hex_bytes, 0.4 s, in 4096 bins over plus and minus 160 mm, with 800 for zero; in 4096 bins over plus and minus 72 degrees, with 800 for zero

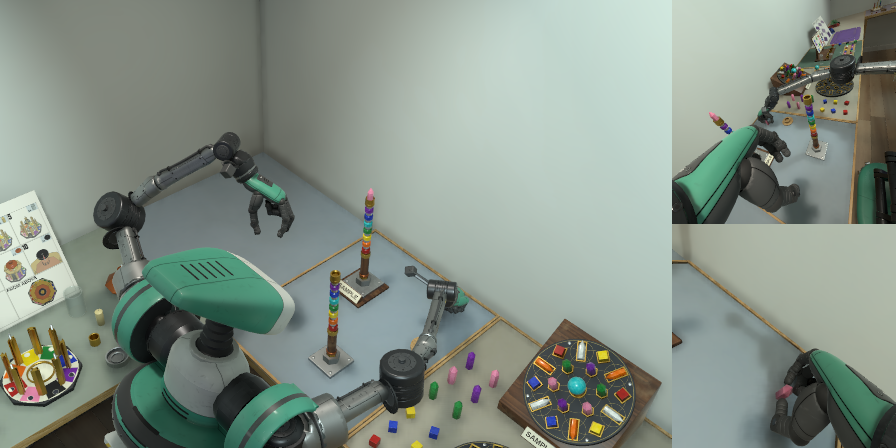R 335 1488 1416, -12 99 8, 61 1 79, 11, tips 17 29 106, 17 65 108, 6 43 74, -10 40 66, -22 39 60. L -117 1171 1369, -2 95 -31, -100 -1 5, 39, tips 15 -20 125, 24 -74 125, 6 -74 126, -10 -40 66, -21 -39 59. Base. Camera 2257, 2 64 77, 100 -4 0

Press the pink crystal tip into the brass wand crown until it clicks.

800800800800800800F8A80D82780080E7AF80380080080080080080080080080080080080080080080096F800800800800800800800800800800800800800800800800800800
